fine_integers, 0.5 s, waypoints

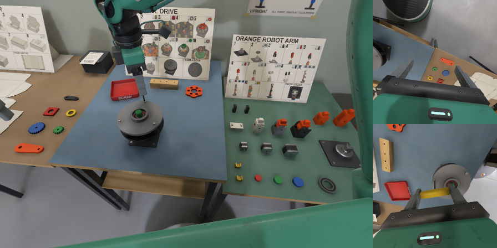R 561 75 187, 2 0 -100, -98 -21 -2, 71. L 420 401 236, 0 0 -100, 0 100 0, 110. Base. Camera 130 -7 492, 63 -9 -77, -14 -99 0
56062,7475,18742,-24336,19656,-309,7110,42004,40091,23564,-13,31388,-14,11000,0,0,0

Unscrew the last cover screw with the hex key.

56278,7343,18446,-29784,9859,-404,6111,42079,40067,23595,0,31426,8,11000,4,6,2
